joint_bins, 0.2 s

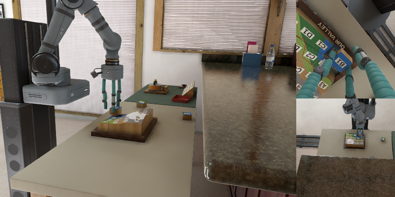R joints 68 -104 15 128 -11 42 -64, 342 17 71, 0 0 -100, -100 0 0, 52. Torso joints 677. Base. Camera 726 -951 361, -21 95 -23, 97 22 4

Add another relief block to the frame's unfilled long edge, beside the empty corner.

126 133 133 125 129 126 124 25 128 128 128 128
